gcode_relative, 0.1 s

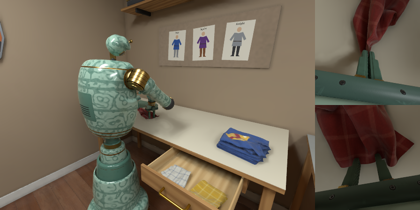R 430 16 815, 1 5 -100, 94 -35 0, 32. L 468 240 851, 1 -44 -90, -100 -1 0, 2. Base. Camera -505 -884 1320, 72 63 -29, 66 -75 -1

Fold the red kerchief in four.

T1 G91 G1 X0.7 Y-0.3 Z-1.2
T2 G91 G1 X0.0 Y0.0 Z0.0 A0.0 B0.0 C0.0 S4.7
